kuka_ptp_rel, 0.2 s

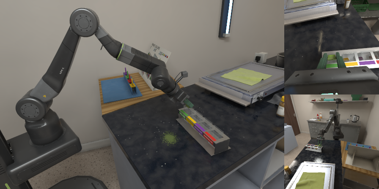R joints 32 49 71 22 19 151, 647 -404 911, 62 -24 -75, -35 -94 1, 29. Torso joints 427. Base. Camera 4 -862 1366, 55 70 -45, 76 -64 -8

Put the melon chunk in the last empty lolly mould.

PTP_REL {A1 -0.05, A2 0.16, A3 -0.03, A4 0.05, A5 -0.14, A6 -0.03}
GRIP(41.5)
